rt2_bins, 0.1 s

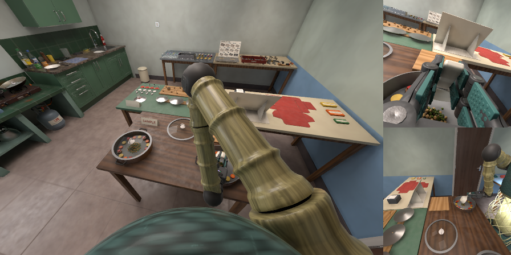R 538 -200 166, 91 -41 -11, -41 -91 0, 21. Camera 132 -3 803, 72 -3 -69, -4 -100 0

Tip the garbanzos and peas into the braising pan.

0 131 127 129 130 133 128 219
